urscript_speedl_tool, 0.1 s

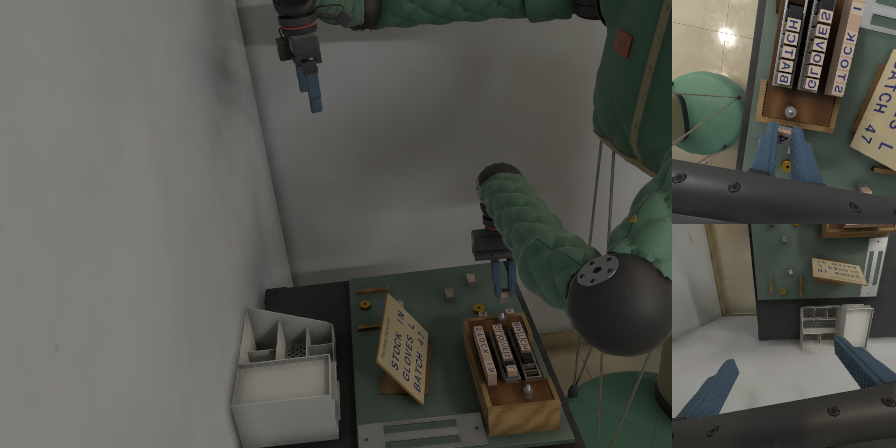R -107 433 1213, 0 100 0, 22 0 -98, 110. L 221 818 1061, -1 98 -21, -100 -1 3, 15. Camera 961, -7 51 86, 99 13 0

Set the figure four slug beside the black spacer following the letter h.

speedl(in_tool([0.000, 0.004, 0.000, 0.00, 0.00, 0.00]), a=5) # right
rq_move(0) # right
speedl(in_tool([0.260, -0.024, 0.000, 0.06, 0.02, -0.08]), a=5) # left
rq_move(232) # left
